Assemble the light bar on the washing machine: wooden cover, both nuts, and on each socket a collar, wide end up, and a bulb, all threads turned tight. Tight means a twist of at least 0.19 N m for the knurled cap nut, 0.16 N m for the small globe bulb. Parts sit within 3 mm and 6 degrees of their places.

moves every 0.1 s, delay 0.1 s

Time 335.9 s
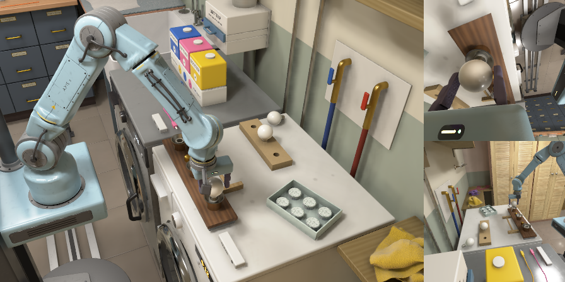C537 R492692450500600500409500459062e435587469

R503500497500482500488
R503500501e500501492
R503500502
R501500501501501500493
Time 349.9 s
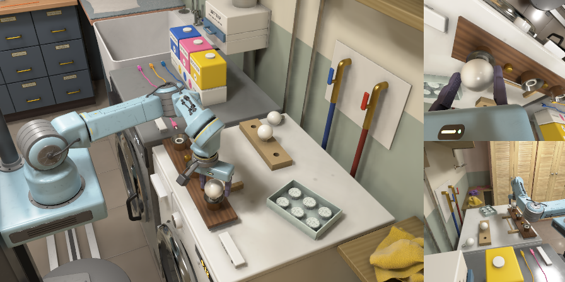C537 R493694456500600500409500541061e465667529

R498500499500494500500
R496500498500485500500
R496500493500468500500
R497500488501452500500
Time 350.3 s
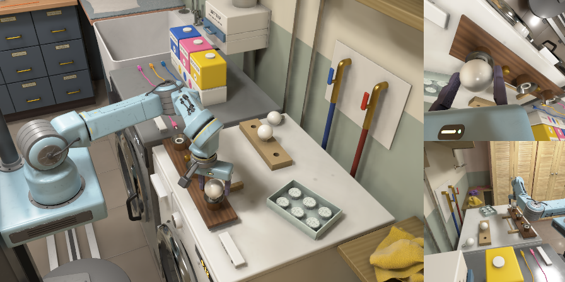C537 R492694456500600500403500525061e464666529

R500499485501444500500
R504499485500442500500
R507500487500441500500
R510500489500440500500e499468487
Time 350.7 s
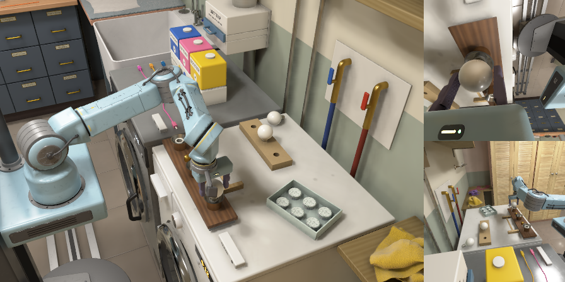C537 R493694450500600500416500445061e464652526

R512499491500440500500e498469486
R514500494500441500500e497469485
R515500497501441501500e496469484
R516500500501441501500e495470485
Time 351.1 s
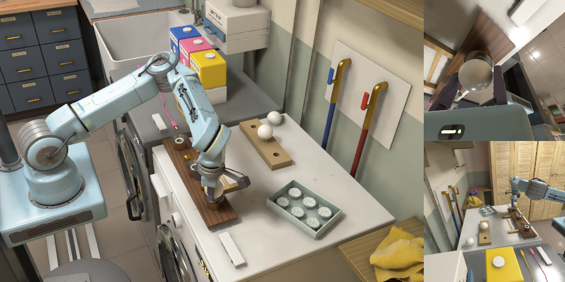C537 R498694446500600500490500401061e463638520

R515499503501441500500e493471487
R513499507500442500500e491473489
R511500510500441500500e490473489
R509500512501441500500e489473489
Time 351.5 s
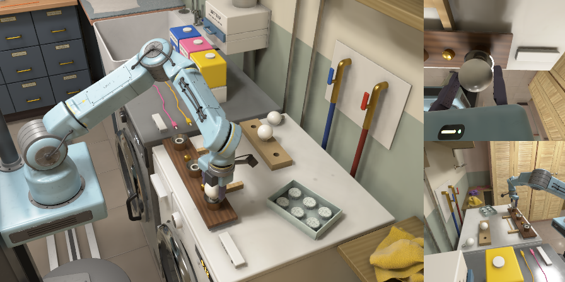C537 R505694448500600500571500429061e460625514

R506499513501442500500e488474489
R504500515500441500500e487474489
R500500515500441500500e486474489
R496500514501442501500e485475487
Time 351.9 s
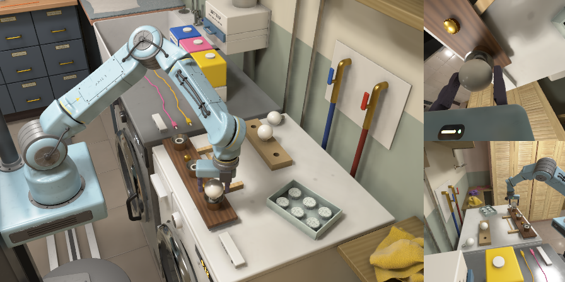C537 R507693454500600500600500510061e455614509

R493499514501441501500e484475485
R491499512500441500500
R489500509500442500500
R487500507500442500500
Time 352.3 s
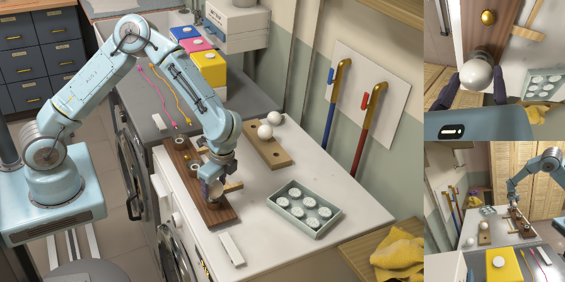C537 R504693460500600500555500583061e448603503

R485500504501441500500
R484500500501441500500e486481477
R485500497500442500500
R486500494500441500500
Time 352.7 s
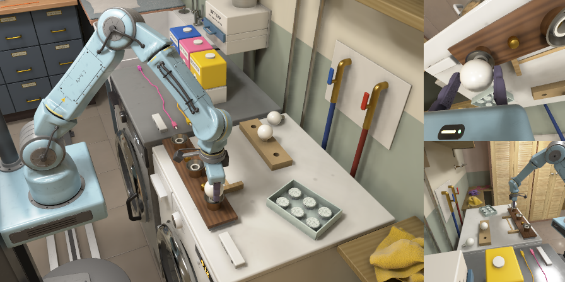C537 R497693460500600500471500596061e442593493

R488499491500441500500
R491500489500444500500
R494500491500456500500
R497500492501472501488
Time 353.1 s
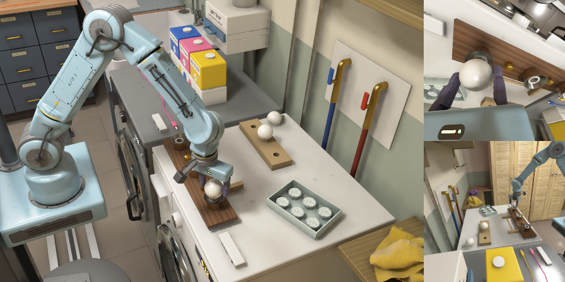C537 R493693457500600500409500542061e437588481

R501499496500486501500
R503500498
hold
R501500500501501499494
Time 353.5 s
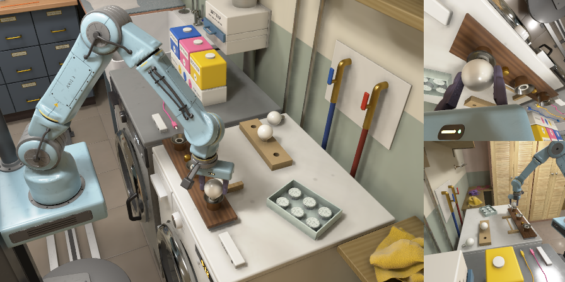C537 R493693455500600500403500524053e437587477

hold
R501500500500500500500
hold
hold
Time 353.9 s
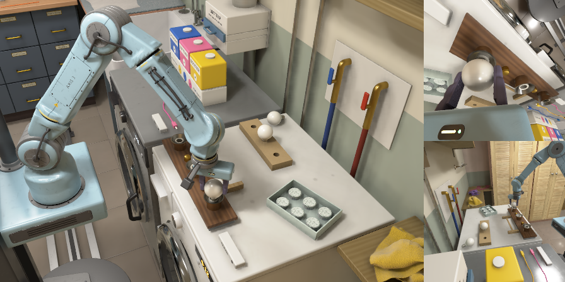C537 R493693455500600500403500525052e437588476

R501501502500508500500e502502508
R502502504500519500500
R504504507499534500500
R506505509499547500500
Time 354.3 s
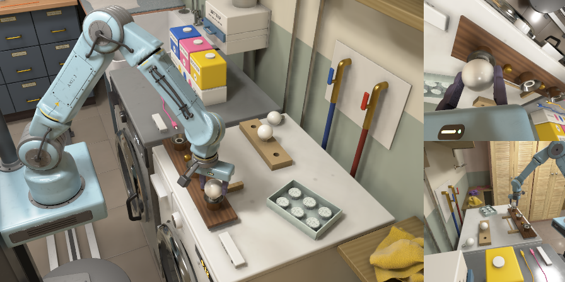C537 R493693456500600501410500543052e438588479

R509505508499553500500
R510505507499555500500
R512505505499556500500e513516528
R512504502500556500500e514518528
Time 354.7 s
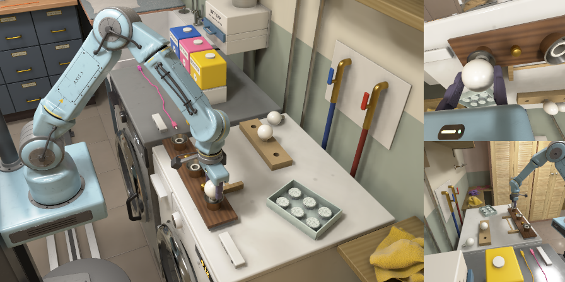C537 R497693460500600500467500594052e441591489

R513504499500556500500
R513504497499557500500
R511504495499555500500
R510504492499555500500
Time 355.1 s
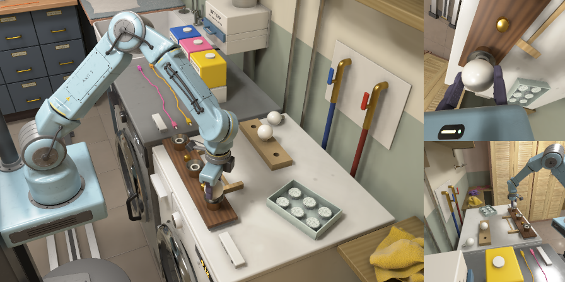C537 R502694459500600500547500588052e446599499

R508504490499556500500e516526519
R506504489499556500500e516528519
R504504488499555500500e516527516
R501504487499555500500e515527514
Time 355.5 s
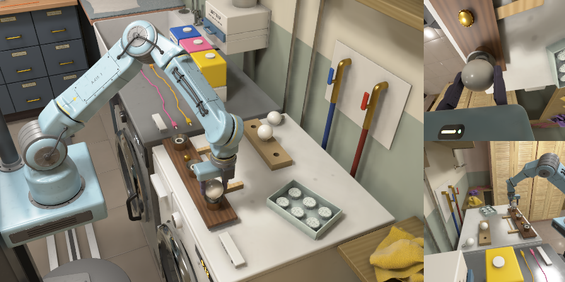C537 R505694455500600500597500526052e452609507

R499504487499556500500e514528513
R496504488499557500500e513528512
R494504489499556500500e512528512
R492504491499556500500e511529513
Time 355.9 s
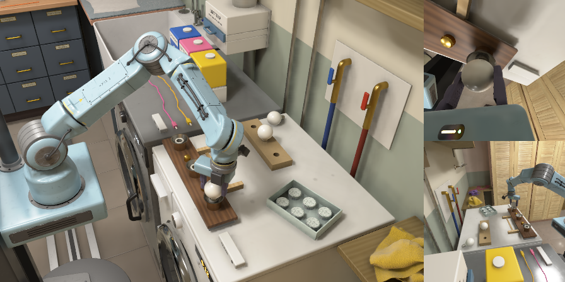C537 R505694450500600500585501447052e458620512

R490504492499556499500e510529513
R488504495499557499500e509530513
R488504497498557499500e507532515
R488504499498553500500e506532515
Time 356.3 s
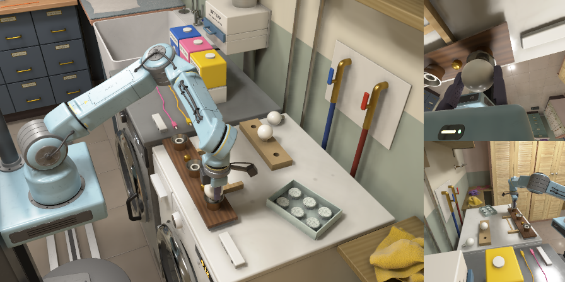C537 R500694447500600502518502402052e462630517

R491504501498540500500
R494503501498526500500
R497503501498513501500
R499503500498505501500
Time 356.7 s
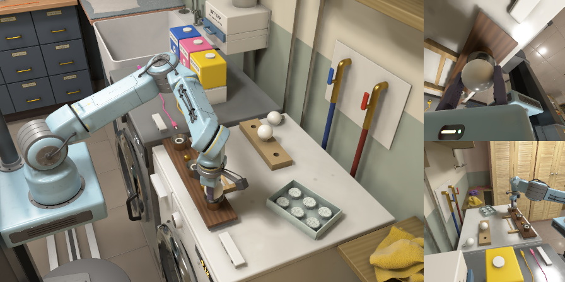C537 R497694448501600501467502406052e463639521

hold
hold
R495504502499523501500
R492504505499542501500
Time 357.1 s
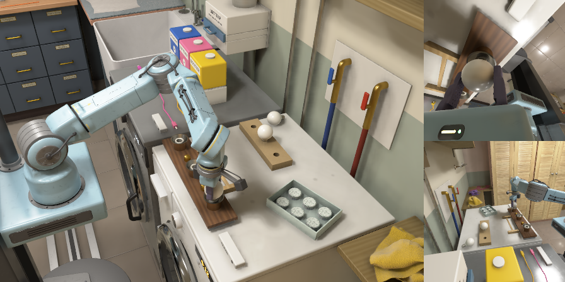C537 R497694448501600501462502407052e463640521

R494504504498532501500
R498504502499512501500
hold
R500504500
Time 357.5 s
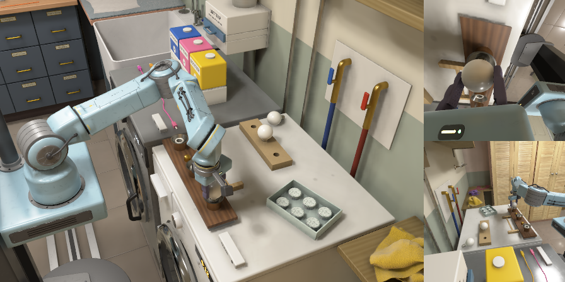C537 R495694449501600501431502428052e464646524

R499504500499504501500
R497504503499520501500
R495504506499534501500
R497504505499527501500e502524506
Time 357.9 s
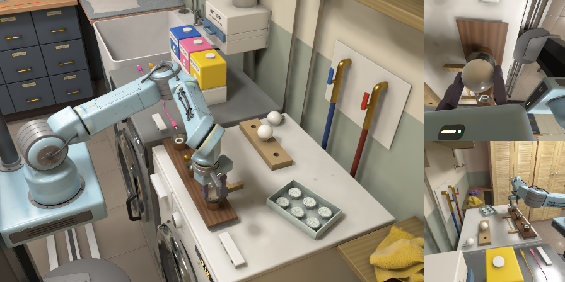C537 R494694450501600501419502442052e464648525

R499504502
hold
hold
R499504502499508502500
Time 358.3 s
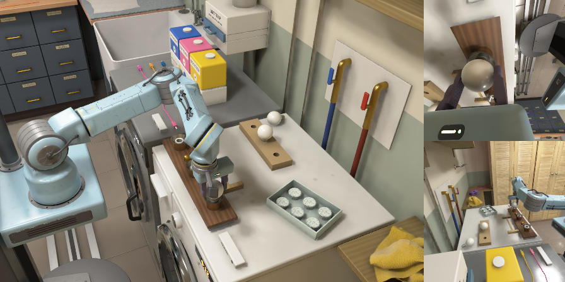C537 R494694451502600501411502455052e464653526

R499504503499515502500
R499504503499512502500
hold
R500504500500501501500
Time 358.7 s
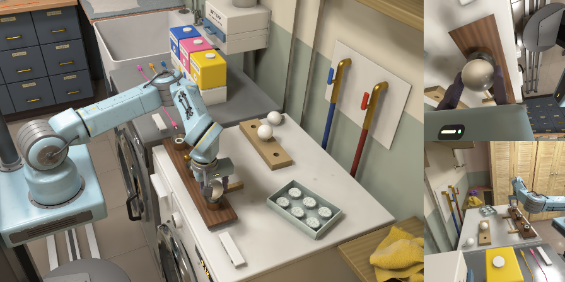C537 R493694452501600500405501469052e464655527

hold
hold
R499504502500509501500
R499504503500515501500
R499504503500512502500
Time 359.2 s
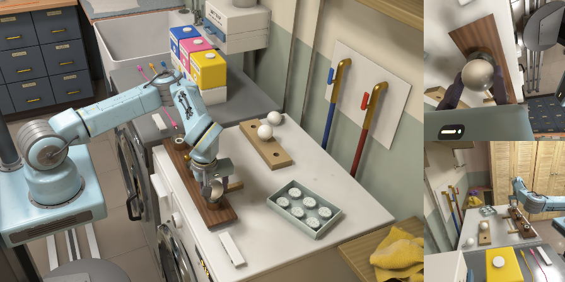C537 R493694452501600500404502473052e464656527

hold
hold
R500504501500505501500
R500504502500509501500
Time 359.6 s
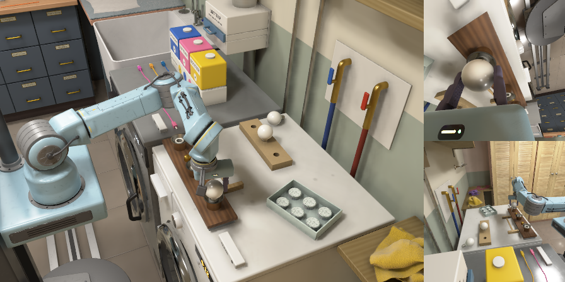C537 R493694453501600501402501482052e464658527

R500504502500507501500
hold
hold
R500504501500505501500
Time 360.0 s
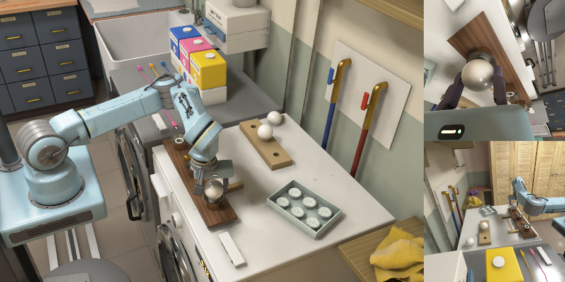C537 R493694453501600501401501490052e464659528

R500504502500508501500
hold
R500504501
hold
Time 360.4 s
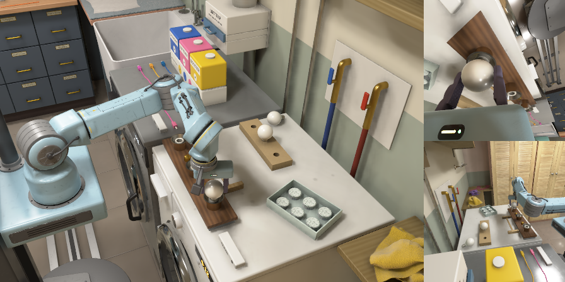C537 R493695453501600500400501495052e464660528

hold
R500502500500502501510
R500501500500502501509
hold
R500500500500501501500
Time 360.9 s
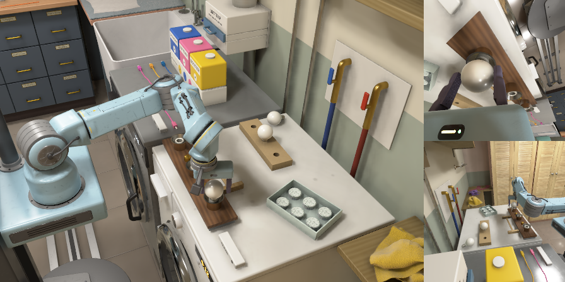C537 R493695453501600500400501496061e464660528

R499499500
R497498500
R497495500
R499490500500500500503
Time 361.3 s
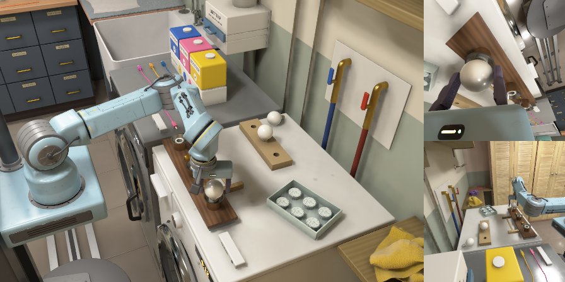C537 R492694453500600500400500497061e464660528

R500480500
R500471501500499500500
R502472501500492499500
R504478502500482498500
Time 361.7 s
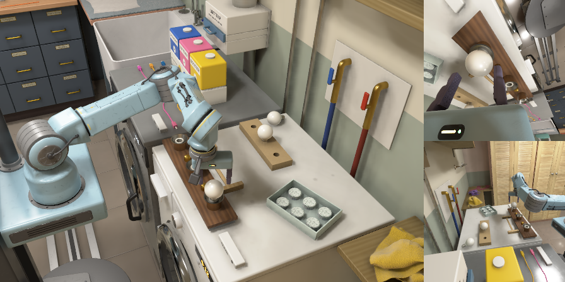C537 R492685454500600500400500495064e463652528

R508488503499467498500
R512496505498455497500
R517500507497449496500
R519500508496447496500
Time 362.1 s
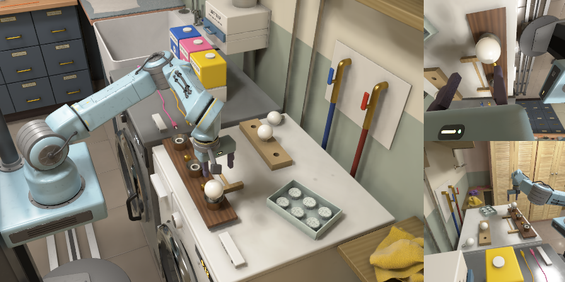C537 R496680455505600499417504445064e459641528

R522500511495445496500e490480502
R523499514494445496500e489481503
R524498516493445497500e489481502
R524498519492446497500
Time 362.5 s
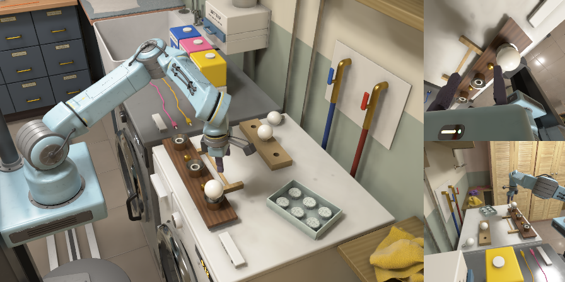C537 R505680461512599498484500401064e455632530

R525498523491445497500
R523497526490445497500
R521496527489446498500
R520497530488447498500e486485504
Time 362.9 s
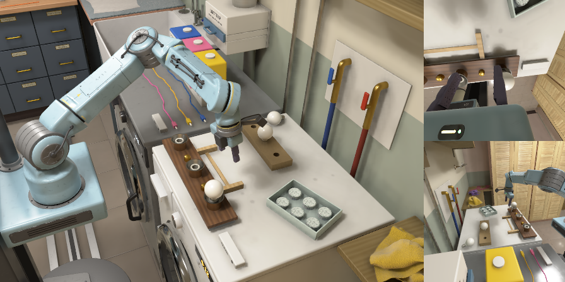C537 R515679471520598496561485422064e449623530

R518497532487447498500e486488506
R515498534487448498500e485487506
R512499535485447498500e483485505
R509499533485450499500e484486504
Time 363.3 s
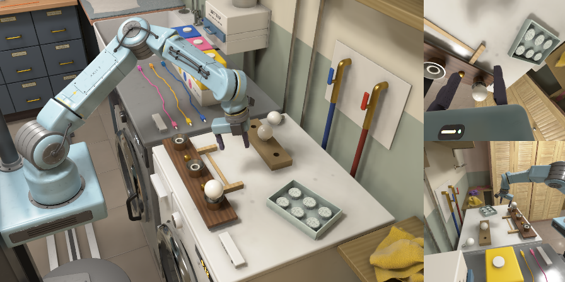C537 R523677485527596495596473492064e443617532

R504499520490469499500
R501500506497490499500
R500500500500499500500
hold
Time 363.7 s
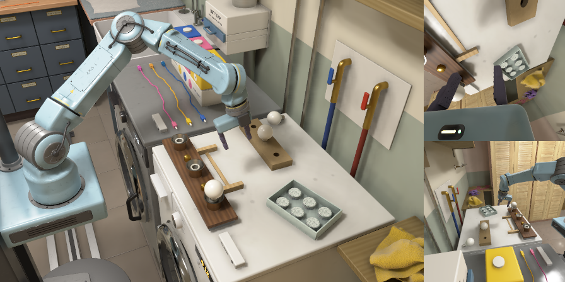C537 R524677492531595495591472531064e438613533

R500500500
R500500502499497500500
R501501513492478500500
R502502526485459499500
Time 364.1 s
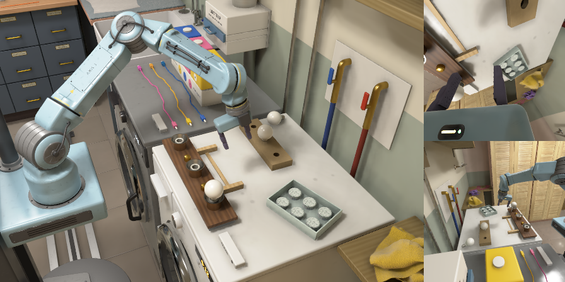C537 R524677493531595494589473537064e438613533

R501503532482450499500
R499504530480449499500e485487500
R498505526479449500500e486488499
R496506525478449500500e488487497
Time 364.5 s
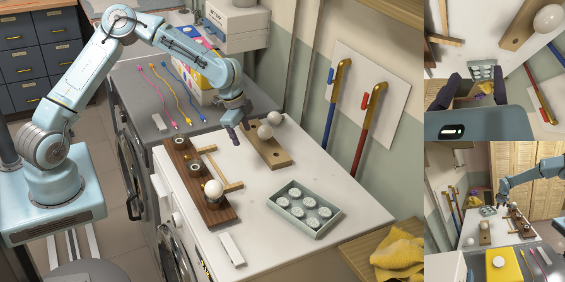C537 R524679506538592493538491592064e432607533

R496505520477450500500e490486494
R496506518476450500500e492487491
R498506515476451500500e495489490
R499505512475451500500
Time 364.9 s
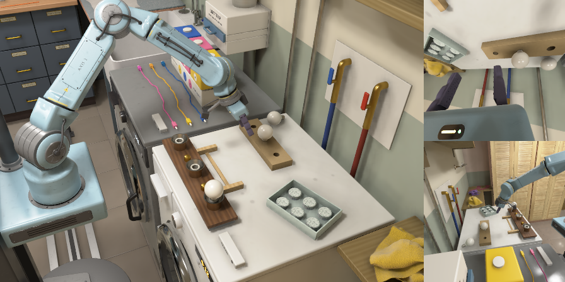C537 R523681514544589492466525590064e428601530

R500505509474452501500
R502504508473452501500
R505502506472453501500
R507501505471453501500
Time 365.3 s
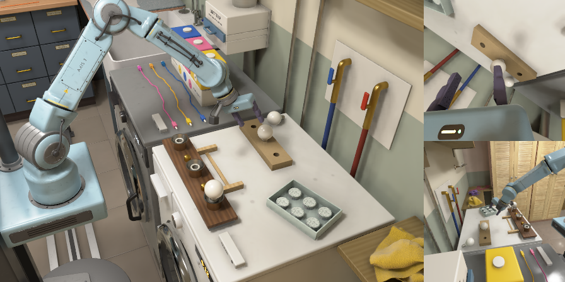C537 R523683518550586491419551529064e428597525

R510499505471455501500
R512498505470455501500
R514496506469455501500
R517495507469456502500e507504497
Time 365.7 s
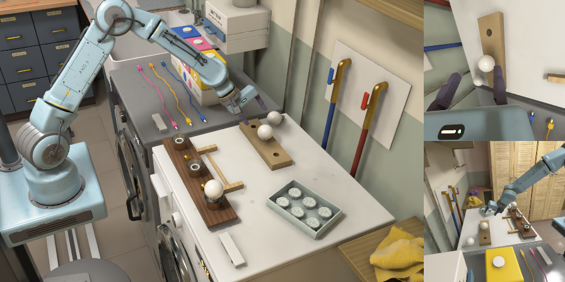C537 R528683521557582489426545449064e430597521

R518494510468458502500e508506500
R517496511470462501500e509506499
R513505509478472501500e509508501
R508517505486483501500
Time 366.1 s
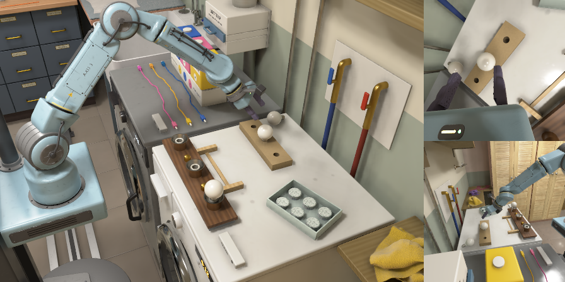C537 R535681525563577489471509405064e434599520

R504528503493492501500
R501530501
R500524500
R500514500
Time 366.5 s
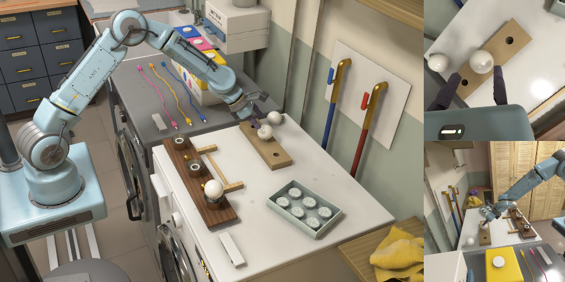C537 R536692526563577488482500402064e438605524

hold
R500502500
R500500500
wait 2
R501501500
R503504500
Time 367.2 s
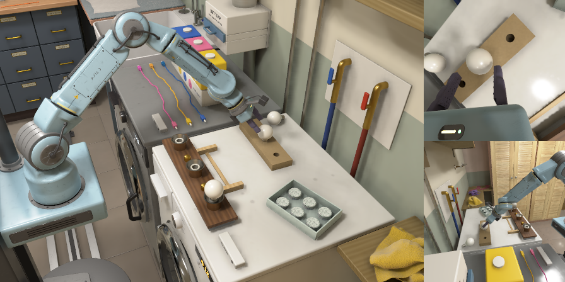C537 R537694526563577488481500402064e440607525

R507509499500499500500
R511513499
R513515499
R513515500
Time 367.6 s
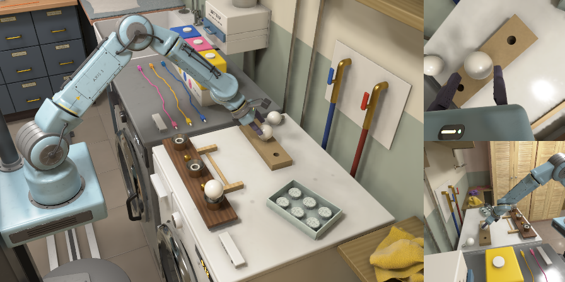C537 R539698526563577489482500402064e443610525

R509510500500500499500
R504506500500500499485
R501502500
hold
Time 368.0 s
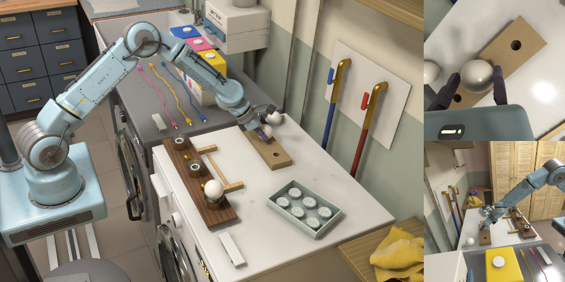C537 R543702526564576489482500402064e446615525

hold
R500499500
R500495500
R500490500500500500495
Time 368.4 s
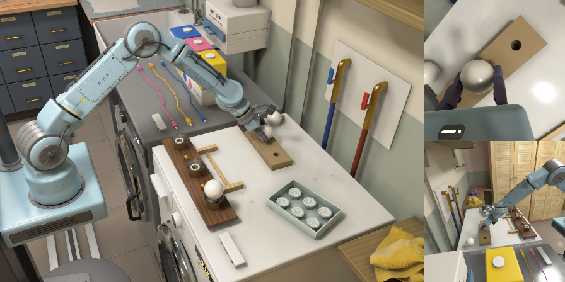C537 R543702526564576489482500402052e446615525

R499482499
R496476497
R487478490500498500500
R477485482500496501500
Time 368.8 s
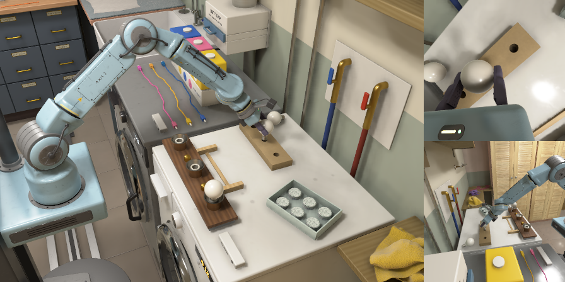C537 R543695525564576489482500402052e444610523

R466490473500495501500
R457490466500494501500
R453491464500493500500
R453491463500493500500
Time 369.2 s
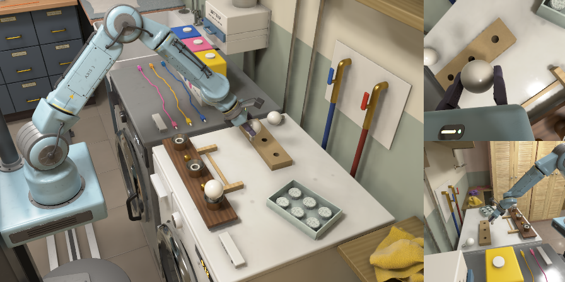C537 R529690514564577493490500401052e436597515

R453491464500493501500
R453490463500493501500e475472466
R453491463501493500500e475474463
R454491464501494500500e474477464
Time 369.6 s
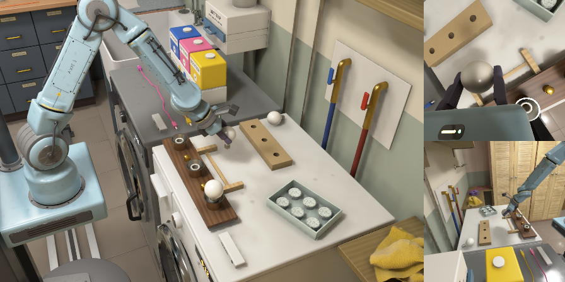C537 R509686498564577500501500400052e424585504

R457492466500494500500e473481466
R462492470500494500500e475485470
R474495479e482490479
R487497489500498500500
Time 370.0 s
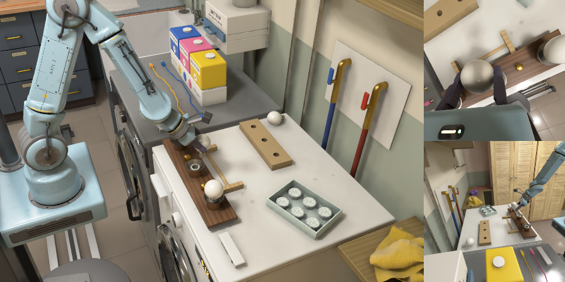C537 R490682483564576507510500401052e413576489

hold
R499500499
hold
hold
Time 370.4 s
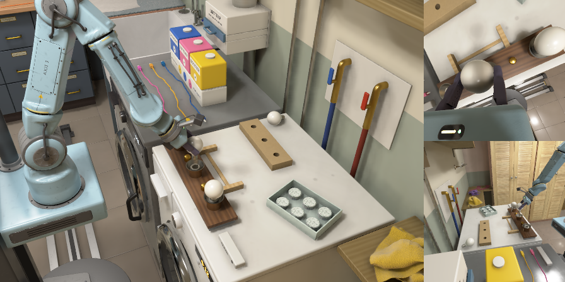C537 R487682480564576508512500401052e411575486

R501502499
R501505499
R501510500
R500514501499500500500
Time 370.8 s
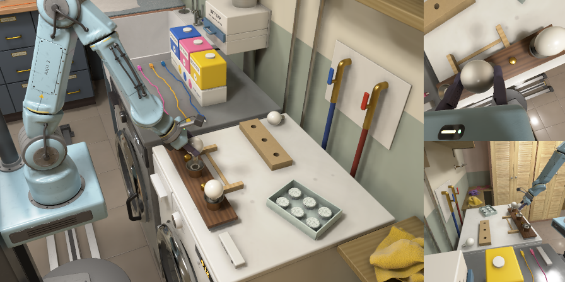C537 R487683480564576508512500401052e412575487

R500515500
R500513500
R500511500
R500510500
